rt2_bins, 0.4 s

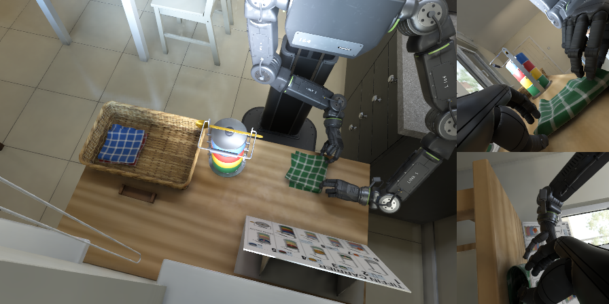R 297 136 32, 65 -31 -70, 71 58 40, 23, tips 12 22 104, 20 57 105, 5 57 106, -8 34 55, -18 33 50. L 415 149 31, -6 -56 -83, 9 82 -56, 23, tips 13 -21 105, 19 -57 105, 6 -57 105, -8 -34 55, -18 -33 50. Base. Camera 839 -158 1069, -42 -6 -91, -22 97 4

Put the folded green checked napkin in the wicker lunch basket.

0 114 126 128 128 128 128 181 128 128 128 128 128 128 128 128 128 128 128 128 128 128 128 128 133 142 147 125 128 182 128 128 128 128 128 128 128 128 128 128 128 128 128 128 128 128 128 128
